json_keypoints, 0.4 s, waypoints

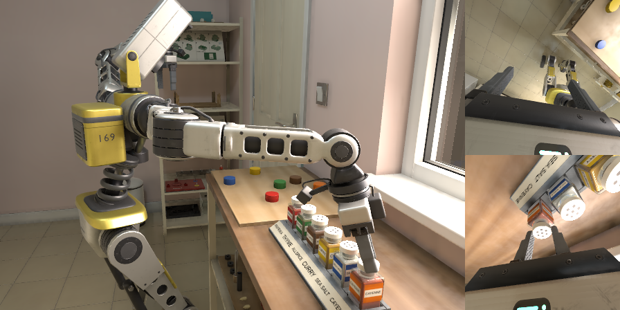R 181 -764 115, 19 -25 -95, 80 60 0, 35. L 280 260 360, 0 0 -100, 0 -100 0, 110. Base. Camera -339 -1084 452, 56 79 -25, 82 -58 0
{"right": {"points": [157.9, -733.9, 228.7, 159.0, -781.0, 114.9, 203.2, -747.5, 114.9]}, "left": {"points": [279.7, 260.1, 480.0, 279.9, 194.9, 360.1, 279.9, 324.9, 359.9]}, "base": [0.0, 0.0, 0.000]}

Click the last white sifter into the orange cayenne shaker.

{"right": {"points": [157.9, -734.4, 216.5, 162.9, -778.2, 102.6, 199.0, -750.6, 102.7]}, "left": {"points": [280.1, 259.5, 480.0, 280.2, 194.4, 360.0, 280.1, 324.4, 359.9]}}
